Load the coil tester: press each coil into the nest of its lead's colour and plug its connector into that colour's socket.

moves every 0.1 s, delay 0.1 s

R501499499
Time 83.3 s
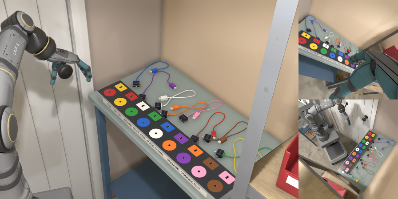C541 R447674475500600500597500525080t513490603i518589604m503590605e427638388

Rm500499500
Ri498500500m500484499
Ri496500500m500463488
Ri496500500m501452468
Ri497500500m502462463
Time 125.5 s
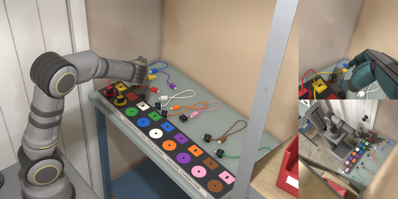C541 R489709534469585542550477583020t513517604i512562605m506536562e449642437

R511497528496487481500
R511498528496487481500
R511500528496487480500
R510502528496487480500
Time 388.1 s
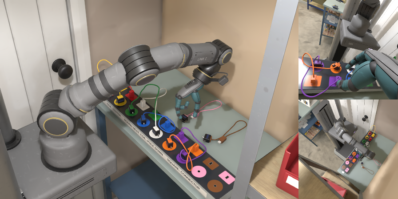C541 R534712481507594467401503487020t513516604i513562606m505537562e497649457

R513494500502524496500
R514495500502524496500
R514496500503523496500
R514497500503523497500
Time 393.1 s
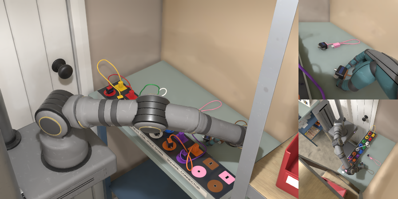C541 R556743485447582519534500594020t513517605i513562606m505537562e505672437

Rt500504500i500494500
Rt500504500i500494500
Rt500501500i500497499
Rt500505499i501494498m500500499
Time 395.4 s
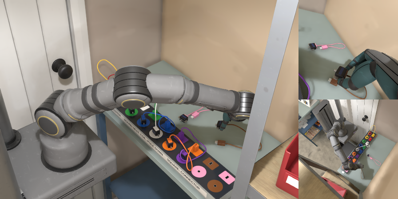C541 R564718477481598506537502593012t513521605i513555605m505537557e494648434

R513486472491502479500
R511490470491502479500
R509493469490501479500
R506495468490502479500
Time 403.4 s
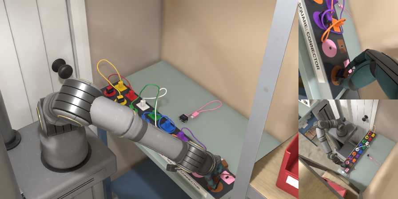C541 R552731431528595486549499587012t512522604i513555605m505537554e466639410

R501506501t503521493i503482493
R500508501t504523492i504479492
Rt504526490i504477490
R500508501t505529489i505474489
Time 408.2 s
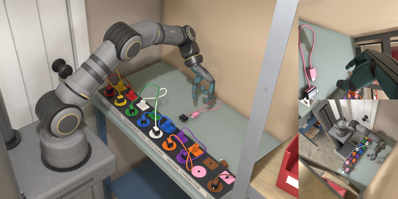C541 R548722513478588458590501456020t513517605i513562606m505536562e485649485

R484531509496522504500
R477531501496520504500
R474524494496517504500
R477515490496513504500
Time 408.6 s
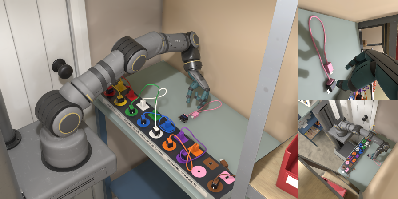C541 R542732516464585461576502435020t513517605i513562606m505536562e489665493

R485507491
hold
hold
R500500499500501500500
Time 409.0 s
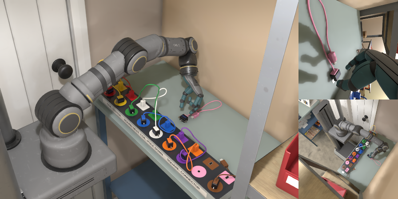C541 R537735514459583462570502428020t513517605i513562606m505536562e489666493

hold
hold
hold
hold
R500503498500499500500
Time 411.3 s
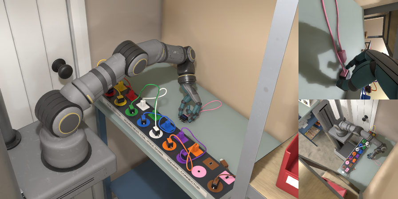C541 R536743512459582459571500430019t513517605i513561606m505536562e489669494

Rt500505500i501493500
Rt500504499i501494498
R500500499t501513496i502485495m500500499
R500500499t502523492i504477490m500500497
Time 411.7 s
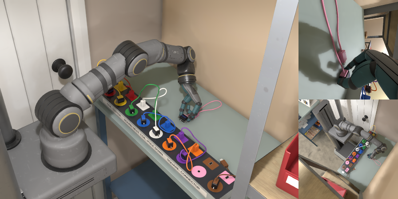C541 R536743512459582459571500430012t513521605i513555606m506536562e489669494

Rt502526490i504476489
Rm500500497
R501502500500499500500t504525491m500500497
Rt506525491
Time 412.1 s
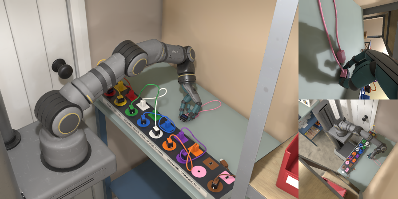C541 R536743512460582459571500430010t510522604i516553605m506536559e489669494

R500500499t507525491i503477490m500500497
hold
hold
R500498500t503525491m500500498
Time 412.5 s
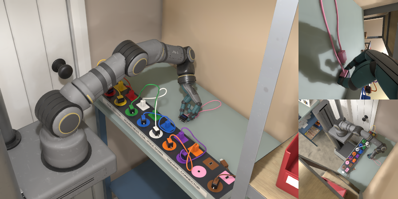C541 R536743512460582459572500430010t513522604i513553605m506537556e489669494

R500489500
R500478499t503526490m500501498
R500463499502498500500e497473490
R500451498504496499500e495462485
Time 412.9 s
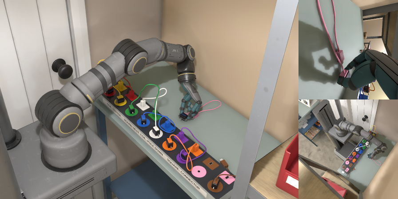C541 R536740512460582459572500430011t514522604i513553605m506537554e489667494

R500445498507493499500
R500444497509489498500
R500447497511487498500
R500450497513485498500
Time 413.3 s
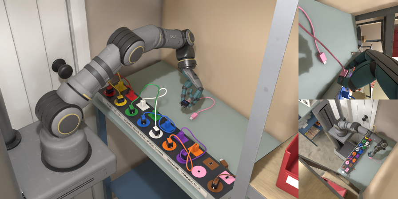C541 R537724512464585462576504436011t514522604i513553605m506538553e486653488

R501452496514485498500
R501453496514484497500
R502453496514484497500
R502454496514484497500
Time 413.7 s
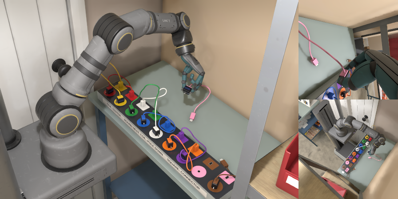C541 R537708511472591470587510451011t514522604i513553605m506538553e479637478

R502454495514484498500
R503454495514484498500
R504454495514484498500
R506454494514484497500t501525491
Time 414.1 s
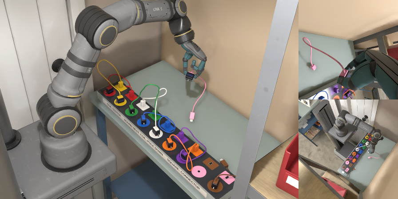C541 R538693510480596481594514470011t514522604i513553605m506538553e470628468

R508455493514484497500
R511456492514484497500
R515458490514484497500
R520461487514485497500
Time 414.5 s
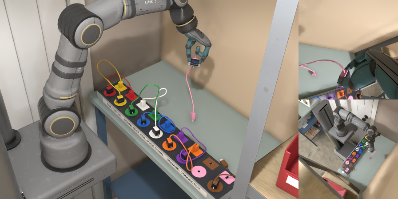C541 R540678508485599493599514490011t514522604i513553605m506538553e461623460

R525466483514485497500
R530472480514484497500
R534480477514484497500
R536487475514484497500
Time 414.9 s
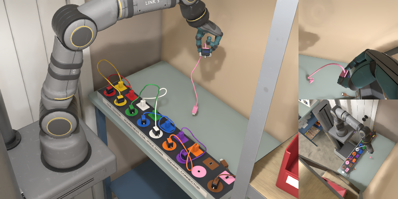C541 R547666504488599507599511510011t514522604i513553605m506538553e459622456

R538494473514484497500
R538500473514484497500
R537508473514484497500
R534516474514484497500e533515476
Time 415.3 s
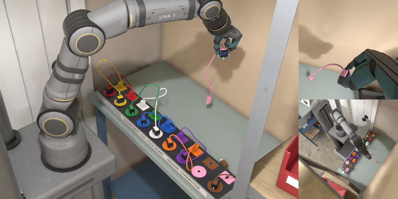C541 R559663496488597520595505529011t514522604i513553605m506538553e466624453

R529525476514484497500e532517473
R524531478515485497500e529519472
R517537481515489498500
R511541483514495499500
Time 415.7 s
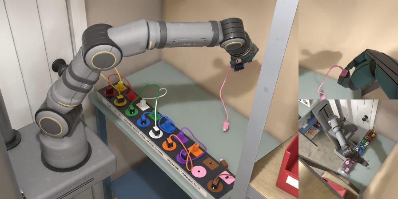C541 R570670488486593533588496547011t514522604i513553605m506538553e477629445

R504544485513503501500
R500546485512509503500
R495549485510512504500
R493551484508511504500
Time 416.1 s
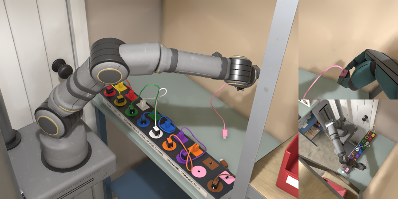C541 R572684483486587548588489546011t514522604i513553605m506538553e481633438

R491546486506508503500
R492537488
R494523493
hold
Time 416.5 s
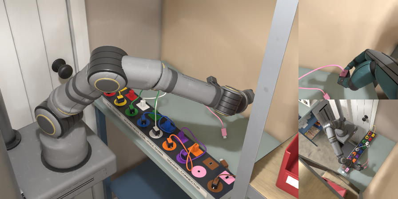C541 R570699479488582556593489536011t514522604i513553605m506538553e481635432

hold
hold
hold
hold
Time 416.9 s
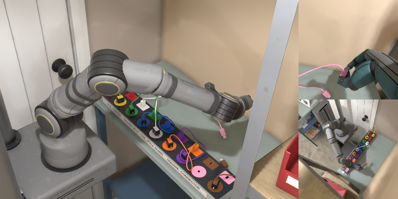C541 R569702478488582556593489535011t514522604i513553605m506538553e481635431

hold
hold
R501500501
hold
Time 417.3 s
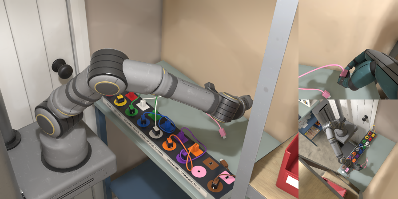C541 R569702478488582556593489536011t514522604i513553605m506538553e481635431

hold
hold
hold
R496506494501502501500
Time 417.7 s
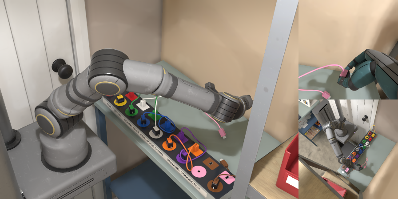C541 R569702478488582556593489536011t514522604i513553605m506538553e481635431

R491514487502504501500
R485521477505507503500
R480525471508511504500
R476525466510514505500
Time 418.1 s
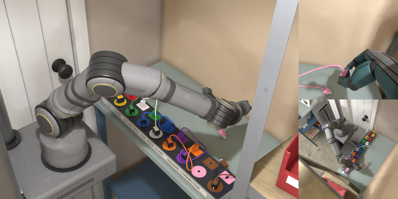C541 R567706475489581558594490532011t514522604i513553605m506538553e480635429

R474522464512516506500
R472519463512516506500
R471516462512516506500
R469514462512516506500
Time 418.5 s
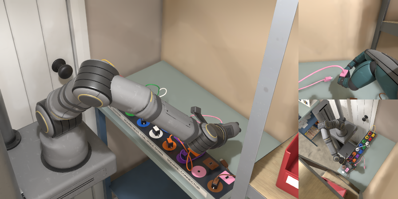C541 R559713463495572569599493514011t514522604i513553605m506538553e474636420

R469513462512516506500
R468515463511515506500
R469518465510513505500
R476522473507509504500
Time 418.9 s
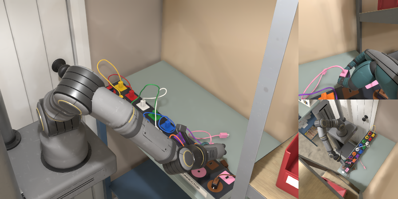C541 R549718451505562578600499495011t513522604i513553605m506538553e466635414

R484524481
R492518491
hold
hold
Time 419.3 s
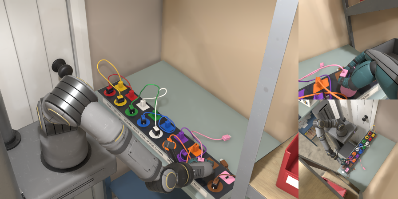C541 R542725443509557582599502487011t513522604i513553605m506538553e463638409

hold
hold
R501504501500500497500
R501507501500500495500e497512487
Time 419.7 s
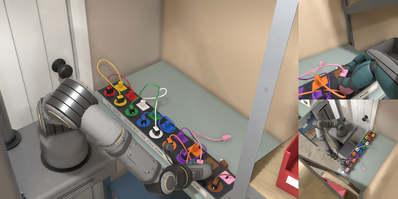C541 R542726443509557582599502487011t513522604i513553605m506538553e463639409

R501509501500500495500t501526490i504477491
R501509501500500496500
R501508501
R501507501
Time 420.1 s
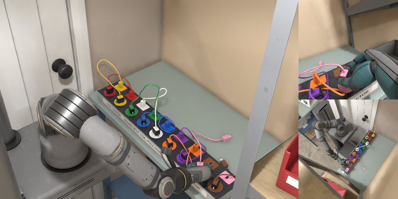C541 R542729443512556582599497487010t512523604i513554605m506538553e463643405

R501506501
R500506501
R500506501
hold
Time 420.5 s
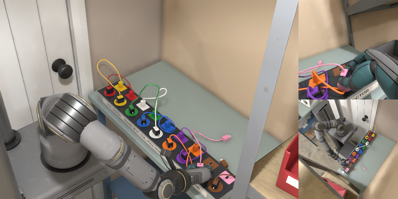C541 R542730443513556582599496487010t513523604i513555605m506538553e463645403

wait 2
Rt502527489i505472487
R500503501t502528488i505471486
R500502501
R500501502
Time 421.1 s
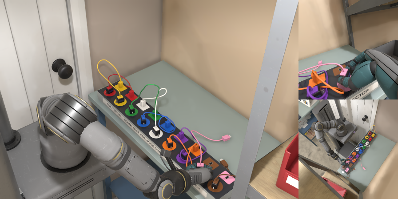C541 R542730443513556582599496487010t514523604i513554605m506538553e463645403

hold
R501500501
R501500500
R500499500
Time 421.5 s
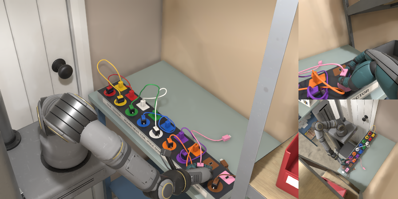C541 R542730443513556582599496487010t513523604i513554605m506538553e463645403

R499498500
R499499500
hold
R500498501
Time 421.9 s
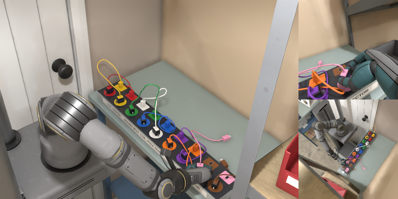C541 R542729443513556582599497487010t513523604i513554605m506538553e463644404

R500499502
hold
R500501501
hold
R500502500
